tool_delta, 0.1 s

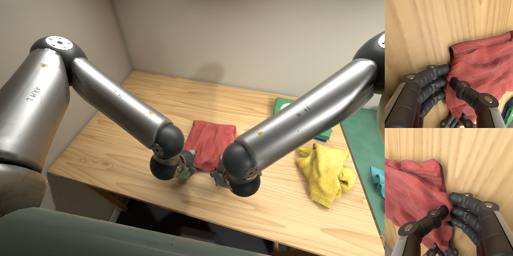R 108 580 257, -4 87 49, 7 49 -87, 2, tips 0 -9 142, 23 9 145, 0 11 145, -23 9 145. L -8 579 283, 25 87 44, 46 -50 74, 2, tips 0 9 144, 23 -8 146, 0 -10 146, -23 -6 145. Base. Head 10 52. Camera 599, 0 79 61, 100 0 0

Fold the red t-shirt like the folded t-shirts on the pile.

R502493496499501505499t500504499i500499500m500498500r500500500 L503507496501501493498t500493497i500502499m500504500r500501500 B500500500
